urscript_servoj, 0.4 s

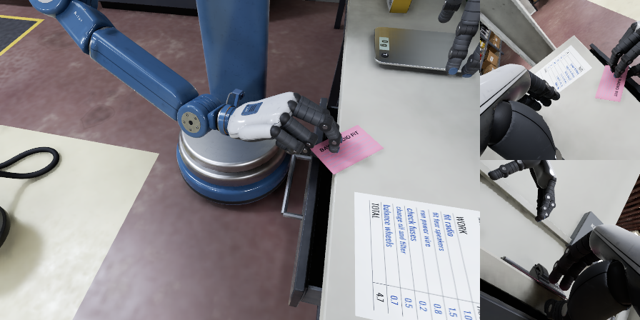R joints 44 4 -89 67 -153 -29 -161, 585 394 154, 15 87 -47, 8 46 88, 25, tips 21 43 177, 34 89 178, 9 89 178, -14 57 94, -30 55 85. L joints -34 44 49 133 61 -81 5, 432 576 323, 0 0 -100, -100 0 0, 136, tips 21 15 175, 30 -148 177, 6 -149 178, -18 -150 173, -40 -147 146. Torso joints 514. Camera 1013 347 639, -58 -18 -79, -25 97 -4
servoj([0.7658, 0.0711, -1.5595, 1.1725, -2.6763, -0.5139, -2.8049]) # right
rq_move(209) # right
set_thumb([0.021, 0.043, 0.177]) # right
set_index([0.034, 0.089, 0.178]) # right
set_middle([0.009, 0.089, 0.178]) # right
set_ring([-0.014, 0.057, 0.094]) # right
set_little([-0.030, 0.055, 0.085]) # right
servoj([-0.5928, 0.7725, 0.8592, 2.3273, 1.0670, -1.4057, 0.0849]) # left
rq_move(0) # left
set_thumb([0.021, 0.015, 0.175]) # left
set_index([0.030, -0.148, 0.177]) # left
set_middle([0.006, -0.149, 0.178]) # left
set_ring([-0.018, -0.150, 0.173]) # left
set_little([-0.040, -0.147, 0.146]) # left
set_torso([0.514])

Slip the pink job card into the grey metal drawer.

servoj([0.7662, 0.0705, -1.5587, 1.1710, -2.6760, -0.5128, -2.8049]) # right
rq_move(229) # right
set_thumb([0.021, 0.049, 0.177]) # right
set_index([0.034, 0.084, 0.178]) # right
set_middle([0.009, 0.085, 0.178]) # right
set_little([-0.030, 0.056, 0.085]) # right
